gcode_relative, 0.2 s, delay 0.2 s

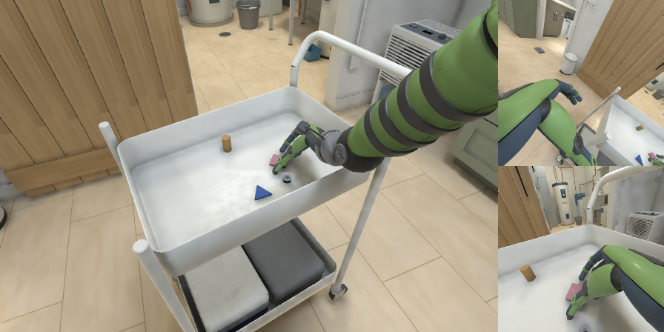R 829 -118 700, 42 46 -79, 80 -60 8, 35, tips 16 5 146, 15 76 144, 7 33 81. L 520 297 921, 53 -58 -61, -63 -76 18, 118, tips 15 27 141, 23 -110 144, 6 -110 144. Camera 368 115 1171, 69 -22 -69, -35 -93 -5

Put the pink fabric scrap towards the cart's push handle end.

T1 G91 G1 X0.0 Y-0.1 Z0.0 A0.0 B0.0 C0.0 S6.2
T1 M100 (thumb) 0.3 4.6 0.2
T1 M100 (index) 0.0 -7.2 0.1
T2 G91 G1 X0.0 Y-0.1 Z0.0
